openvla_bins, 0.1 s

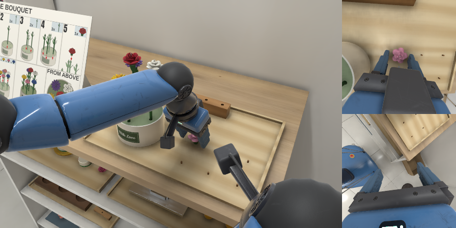R 113 171 411, 7 39 92, 79 -59 19, 94. L 59 57 727, 24 53 81, 79 38 -48, 53. Base. Camera 1375, -1 -78 -62

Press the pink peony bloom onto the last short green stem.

128 128 128 128 128 128 255 129 129 130 127 127 130 36 128 128 128
